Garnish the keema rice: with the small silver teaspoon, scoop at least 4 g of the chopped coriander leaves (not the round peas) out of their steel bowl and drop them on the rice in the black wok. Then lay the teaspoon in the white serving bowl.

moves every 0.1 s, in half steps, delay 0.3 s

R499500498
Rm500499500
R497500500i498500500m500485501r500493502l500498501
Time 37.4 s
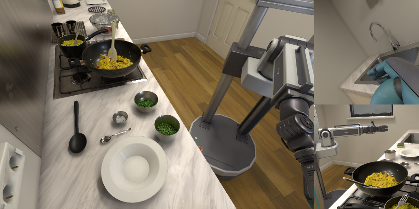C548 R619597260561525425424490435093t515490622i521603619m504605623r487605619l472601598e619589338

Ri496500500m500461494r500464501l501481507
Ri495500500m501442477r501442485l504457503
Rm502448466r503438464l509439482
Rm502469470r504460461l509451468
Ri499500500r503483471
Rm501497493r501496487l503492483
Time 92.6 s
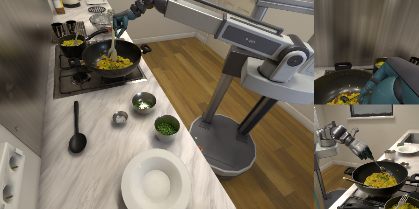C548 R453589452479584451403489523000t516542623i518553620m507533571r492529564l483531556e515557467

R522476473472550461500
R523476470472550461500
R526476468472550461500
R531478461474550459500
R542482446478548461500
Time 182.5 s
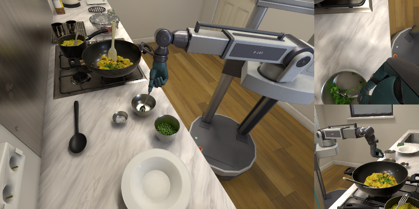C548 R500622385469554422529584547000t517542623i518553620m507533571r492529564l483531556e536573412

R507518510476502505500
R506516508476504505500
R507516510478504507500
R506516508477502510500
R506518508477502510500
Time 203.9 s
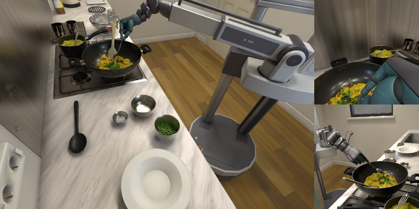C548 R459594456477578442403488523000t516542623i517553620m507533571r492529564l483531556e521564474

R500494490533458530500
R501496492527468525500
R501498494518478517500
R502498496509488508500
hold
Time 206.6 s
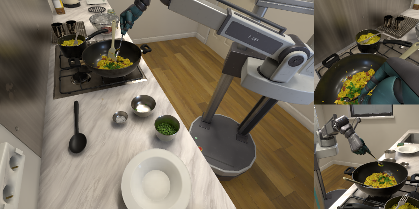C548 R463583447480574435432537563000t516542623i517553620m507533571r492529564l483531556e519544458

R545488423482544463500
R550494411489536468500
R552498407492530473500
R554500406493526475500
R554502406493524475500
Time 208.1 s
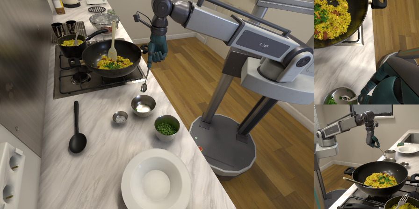C548 R499599396478576439526565571000t516542623i517553620m507533571r492529564l483531556e530549408

R500500497
hold
hold
hold
hold
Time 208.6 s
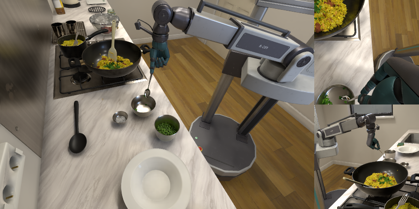C548 R500602394480577439528564571000t516542623i517553620m507533571r492529564l483531556e530551407

hold
R498502497500502500500
R488516494500508497500
R476530491501516494500
R469536489501520492500
R472536489501520492500
R480532490501514494500
R491528494
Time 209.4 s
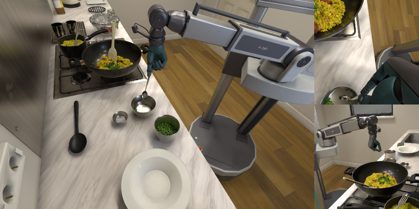C548 R497606394477577441536563569000t516542623i517553620m507533571r492529564l483531556e527554406

R496524498500502500500
R499524498
R501526494
R500522490500498503500
R497514482499492506500
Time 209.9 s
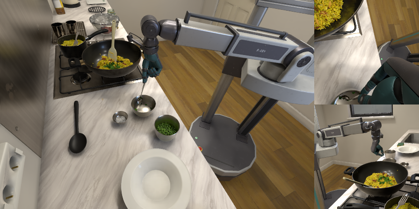C548 R493615393475578443544561565000t516542623i517553620m507533571r492529564l483531556e521561404

R498508474498488507500
R500506470497486510500
R505504474497486510500
R510506477494486509500
R514506479491486512500
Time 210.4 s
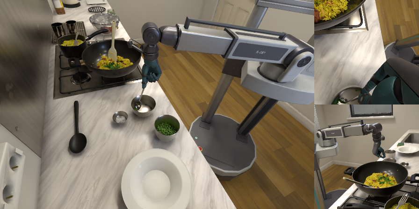C548 R492619388475576440537564567000t516542623i517553620m507533571r492529564l483531556e522566402

R511504482485492514500
R506504488478496511500
R504506499473504508500
R506510508474510505500
R508514511472510503500
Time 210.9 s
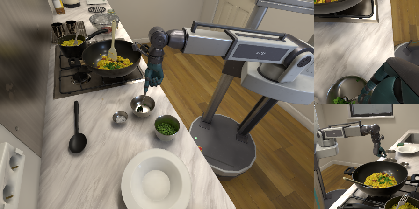C548 R495620383474566429522575562000t516542623i517553620m507533571r492529564l483531556e530569403

R510514513474510502500
R508514511475508504500
R507516510476506505500
R506516508478504504500
R506516508477504503500
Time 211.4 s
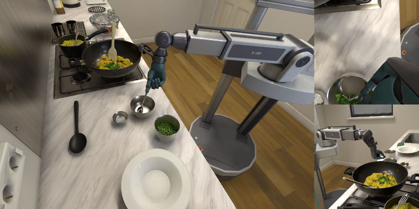C548 R497623385465545418523589539000t516542623i517553620m507533571r492529564l483531556e536577416

R506518508475506504500
R507518510476504505500
R508518507478502507500
R505518506477502510500
R504520505477500513500
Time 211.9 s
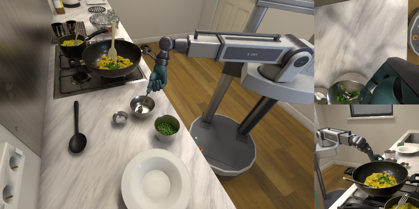C548 R498627388460526412521596519000t516542623i517553620m507533571r492529564l483531556e540585424

R504520505477500513500
R505516506476500511500
R507512510474500512500
R510506513475500514500
R511500517478500511500
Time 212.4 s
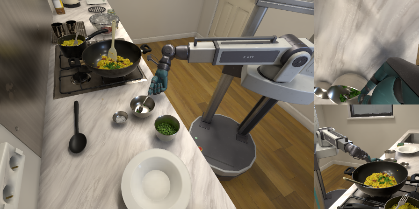C548 R499631390458499409511599494000t516542623i517553620m507533571r492529564l483531556e545600434

R512492519480500510500
R512488516482500509500
R510478513485500507500
R508474507489498506500
R504482502
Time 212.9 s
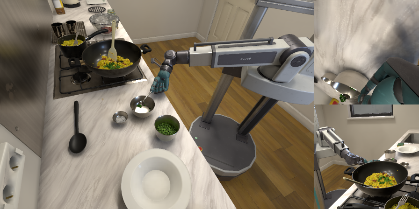C548 R502630395459478412501597475000t516542623i517553620m507533571r492529564l483531556e549608440

R502494499498500501500
hold
hold
hold
hold
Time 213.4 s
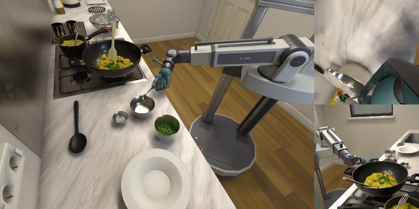C548 R503626396460471413498595469000t516542623i517553620m507533571r492529564l483531556e551608443

hold
hold
hold
hold
hold
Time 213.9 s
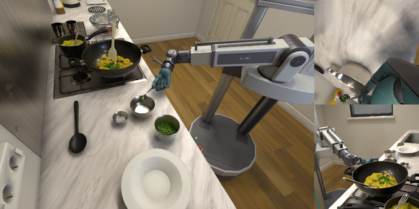C548 R503626396460470413498595469000t516542623i517553620m507533571r492529564l483531556e551609443

hold
R498474501499502498500
R498450504499504496500
R498436507499504496500
R497432510499504496500
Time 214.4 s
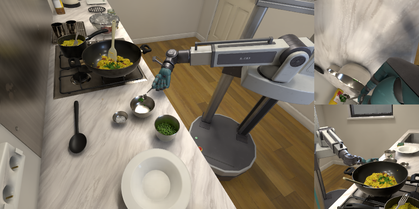C548 R503625396460470413498595469000t516542623i517553620m507533571r492529564l483531556e551609443

R492432516499506496500
R485434524499508496500
R477436535500508497500
R468438547503510498500
R461440555504512499500
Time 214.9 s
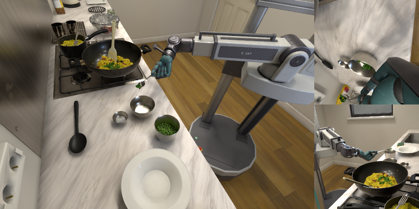C548 R501608400454472415501595468000t516542623i517553620m507533571r492529564l483531556e552594445

R460444556504510499500
R458456560505510496500
R453472564505510496500
R449486569505508496500
R449496569506508495500
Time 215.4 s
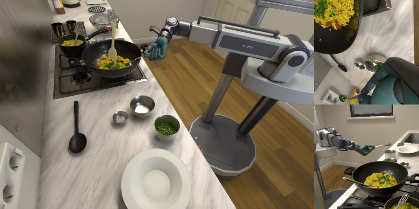C548 R490591417445478419501596473000t516542623i517553620m507533571r492529564l483531556e544576456

R449500569508508497500
R448500567506508498500
R449500569506508498500
R449502569508508497500
R448502567512506493500
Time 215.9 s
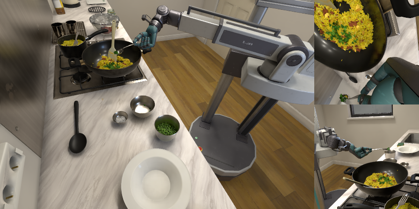C548 R477590435440484422503597478000t516542623i517553620m507533571r492529564l483531556e534572468

R449504562520504493500
R452510552538502491500
R458514537557496492500
R466510521564486501500
R474508509561476514500
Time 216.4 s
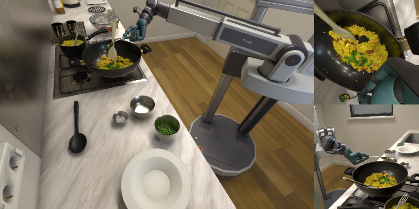C548 R461592455436503423508600496000t516542623i517553620m507533571r492529564l483531556e517566483

R483502501555468526500
R489498496550462532500
R492498493548460536500
R492498493546460538500
R492496493544458537500
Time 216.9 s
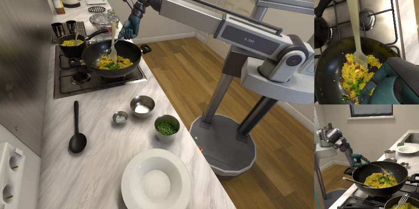C548 R455595459449534421491589544000t516542623i517553620m507533571r492529564l483531556e510558477

R494496495542458536500
R494496495542460536500
R494496492542460536500
R496494491541456537500
R496494491539454538500
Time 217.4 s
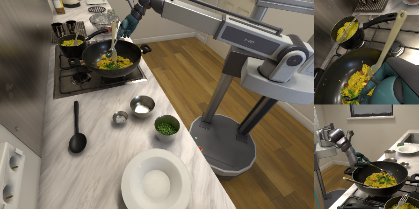C548 R453596458466553422443554562000t516542623i517553620m507533571r492529564l483531556e512560473

R497492490538454536500
R499492488539452535500
R499494488539452535500
R498494491537452535500
R500494490537452535500
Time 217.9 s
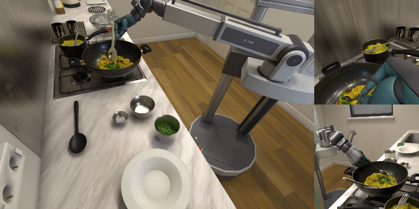C548 R451595457476571434409507541000t516542623i517553620m507533571r492529564l483531556e514563473

R499494488538452536500
R500494487537454535500
R500494490533458530500
R500496490527466525500
R500496493519476518500
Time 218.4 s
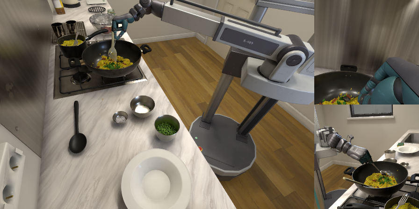C548 R451594455476584452406468492000t516542623i517553620m507533571r492529564l483531556e512565477

R501496494509488508500
hold
hold
R502498499500500500500
hold
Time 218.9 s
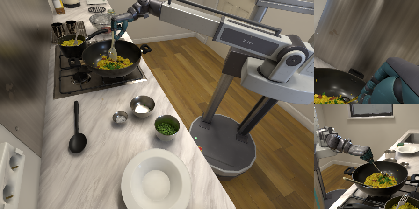C548 R450594454471588461417457464000t516542623i517553620m507533571r492529564l483531556e510565479

hold
hold
hold
hold
Rt506527485i504481491
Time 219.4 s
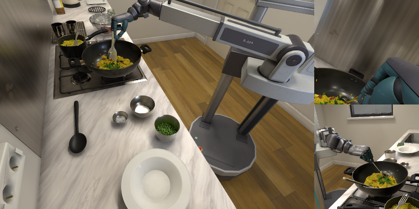C548 R450594455471587461417457464000t516542623i517553620m507533571r492529564l483531556e510565479

hold
hold
hold
hold
Rt504526486i504480491
hold
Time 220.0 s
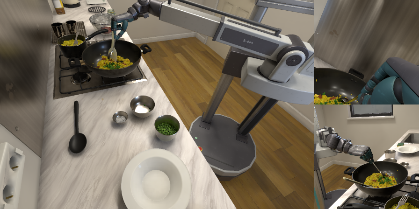C548 R450594455471587461417457464000t517543622i517554620m507533571r492529564l483531556e510565479

hold
hold
R502496496493512490500
R502490496485526481500
R502486496479538473500
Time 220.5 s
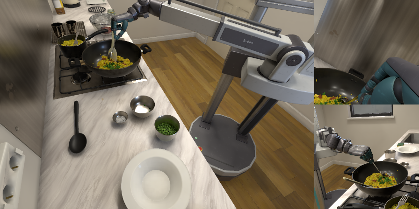C548 R450594455471587461417457464000t516543622i517554620m507533571r492529564l483531556e510565479

R500484497473546468500
R500482497469550463500
R502482496469552463500
R504482495471554462500
R507480490470554460500
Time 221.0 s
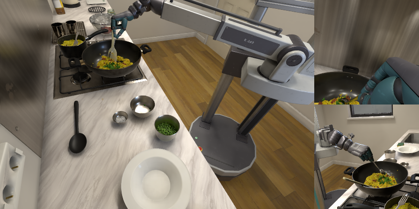C548 R451591454477586454404471494000t516543622i517554620m507533571r492529564l483531556e512561474

R512478483471552462500
R517478477471552462500
R521476469471552459500
R525476466471552459500
R526476462472552461500
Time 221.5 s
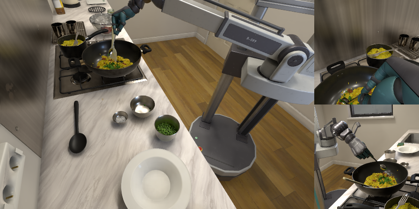C548 R452586452481578440411513545000t516543622i517554620m507533571r492529564l483531556e512551466

R529480453472550461500
R535488431473544465500
R540496411475536471500
R544502399479528479500
R542506397481522482500t503525487i504479491
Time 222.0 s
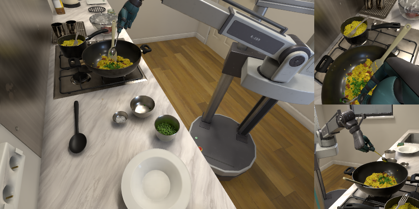C548 R460580441475567430459558570000t516543622i517554620m507533571r492529564l483531556e511538450

R542506397482520483500
R541506398483520485500
R537508396483516485500
R533508395483508485500
R523510395486496488500
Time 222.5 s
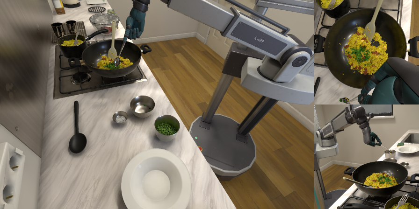C548 R471581414468559426490576565000t516543622i517554620m507533571r492529564l483531556e518539429

R513512395489484488500
R506514395489476488500
R504516394490472490500
R507516394490470490500
R510516394488470491500
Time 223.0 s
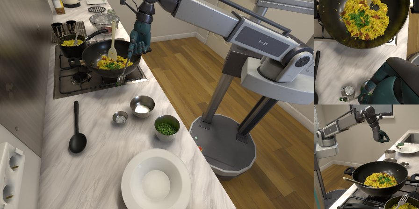C548 R478583389473554420500583556000t516543622i517554620m507533571r492529564l483531556e519541414

R514516396491470492500
R518518398491472492500
R522522403494476492500
R523524412497480492500
R527528419498486494500
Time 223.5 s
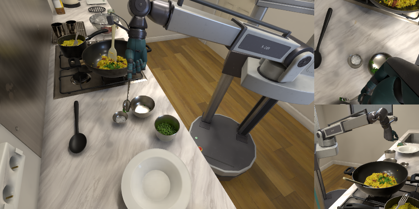C548 R481587360501547412494588547000t516543622i517554620m507533571r492529564l483531556e510545395

R529532423500488493500
R529532423501488494500
R528534421501488494500
R529534423502488493500
R529532423502488493500
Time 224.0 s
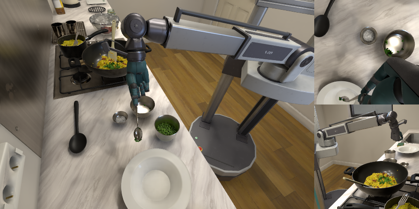C548 R489595336520544412492590543000t516543622i517554620m507533571r492529564l483531556e508552376

R529532423501488494500
R527532427501490494500
R522526440501492494500
R517518457502494496500
R510510477
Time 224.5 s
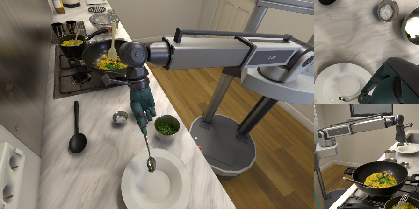C548 R498605313533543416493590544000t516543622i517554620m507533571r492529564l483531556e509562353

hold
hold
hold
hold
hold
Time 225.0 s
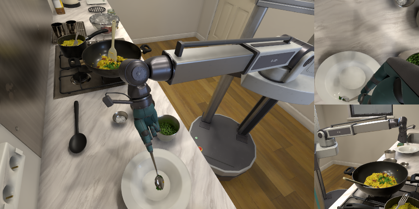C548 R501608305537544418493589544000t516543622i517554620m507533571r492529564l483531556e510564347

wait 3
R500518497497500500500
R500536497496500498500
R502542496496500498500
R502544496
R502544496497500500500
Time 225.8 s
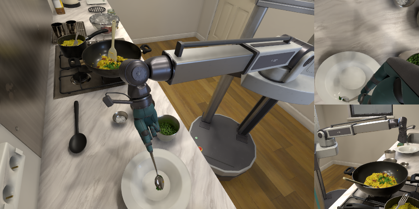C548 R501611305537542417493590543000t516543622i517554620m507533571r492529564l483531556e510568347

R502542496
R502538496501500502500
R500532497506498505500
R499524498516496511500
R500516500526496518500
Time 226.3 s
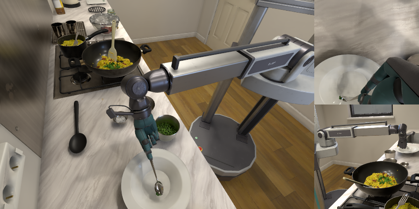C548 R501623304538540416494591541000t516543622i517554620m507533571r492529564l483531556e510579347

R500512500529496521500
R500512500530496523500
R500512500531496521500
R499510498527498519500
R499506498517500512500
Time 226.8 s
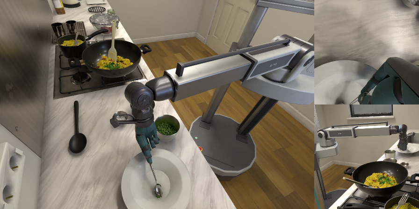C548 R501629305533560427480580557000t515543622i517554621m507533571r492529564l483531556e516577339

Ri504477490
hold
hold
hold
hold
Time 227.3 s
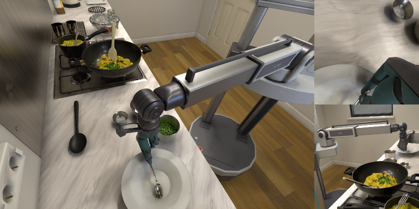C548 R501631306527574438471568568000t514542622i517555621m507533571r492529564l483531556e519577333

hold
R500502497
Rt507525488
hold
hold
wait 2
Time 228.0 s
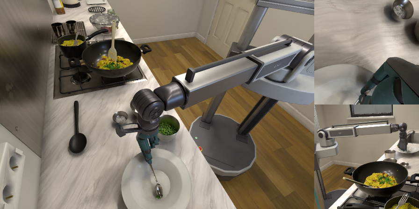C548 R501631306527574438471568568000t514542622i518555621m507533571r492529564l483531556e519577333

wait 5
Rt506520490i502481492
Rt502508497i500493498r500500499
Rt500499500i499500500m500501500r500500501l500500501
Ri499501500m500501500r499500500l499500500
Rt500500499i500501500m500500501r500500499l501500500
Rt500500499i500501500m500499500r500500499l501500500
